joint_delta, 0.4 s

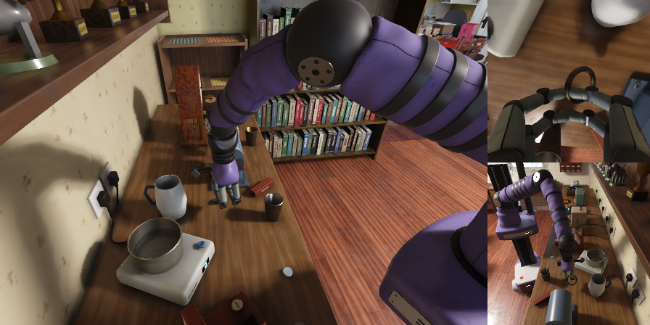R joints -50 62 -34 84 42 48 11, 559 277 66, 0 0 -100, 98 -18 0, 3, tips 18 -10 130, 18 9 131, -18 6 129, -18 -6 129. Torso joints 538. Camera 55 498 575, 72 -40 -56, -49 -87 -1

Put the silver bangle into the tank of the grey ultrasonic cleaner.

R495481491502487517507497t500504498i500494496m500497498r500503498
